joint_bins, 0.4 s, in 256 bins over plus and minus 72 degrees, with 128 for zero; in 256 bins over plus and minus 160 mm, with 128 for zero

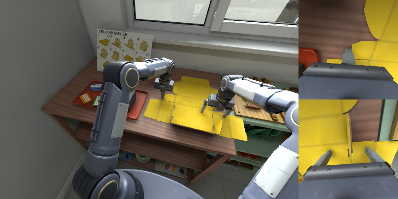R joints -3 43 5 77 -26 65 16, 560 -186 15, 0 0 -100, 4 -100 0, 110. L joints -13 53 -3 62 -18 69 21, 603 119 12, 0 0 -100, 4 -100 0, 0. Torso joints 383. Base. Head 18 48. Camera 46 25 596, 64 21 -74, 32 -95 0

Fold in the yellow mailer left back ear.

128 128 128 128 128 128 128 255 126 126 128 125 128 133 128 0 128 128 128 128 128 128
